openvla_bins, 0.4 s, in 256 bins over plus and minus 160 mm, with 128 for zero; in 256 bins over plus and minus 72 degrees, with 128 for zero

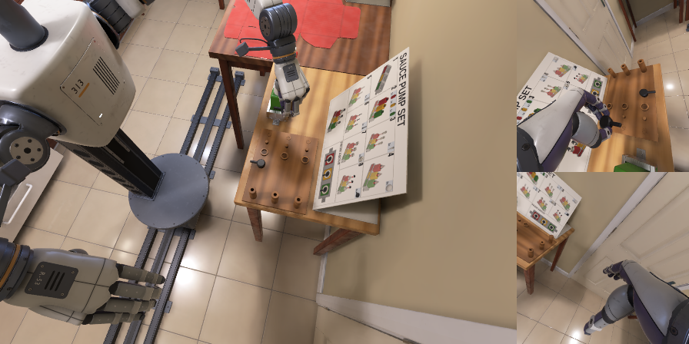R -215 162 409, 3 40 92, 97 20 -12, 96, tips 15 -12 123, 21 106 124, 4 106 125, -13 107 122, -28 104 102. L 79 -185 754, 4 40 91, -37 -84 39, 19, tips 14 -29 124, 24 -63 126, 5 -63 125, -10 -40 58, -22 -41 52. Base. Camera 1626, -3 -40 -92

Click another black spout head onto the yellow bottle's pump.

128 128 128 128 128 128 255 128 128 128 128 128 128 128 128 128 128 128 128 128 128 128 131 53 121 128 128 128 12 128 128 128 128 128 128 128 128 128 128 128 128 128 127 127 128 128 128
